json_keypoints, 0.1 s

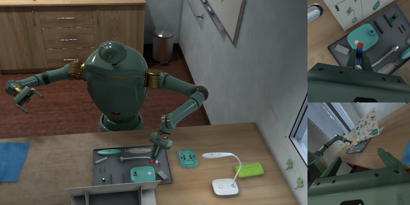R 405 -424 193, 51 85 -7, 77 -50 -40, 110. L 612 310 108, 45 -25 -86, -51 -86 -1, 16. Base. Camera 1839 399 1494, -77 -7 -63, -13 99 5
{"right": {"points": [342.8, -526.5, 201.5, 354.5, -391.7, 219.0, 454.6, -456.3, 167.1]}, "left": {"points": [558.0, 340.0, 210.6, 602.3, 294.0, 107.4, 621.0, 325.4, 107.9]}, "base": [0.0, 0.0, 0.000]}

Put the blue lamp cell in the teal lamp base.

{"right": {"points": [343.0, -526.8, 201.2, 354.8, -391.9, 218.7, 454.9, -456.6, 166.7]}, "left": {"points": [541.6, 394.0, 207.8, 580.3, 346.2, 103.9, 597.6, 366.7, 104.4]}, "base": [0.0, -0.2, 0.000]}
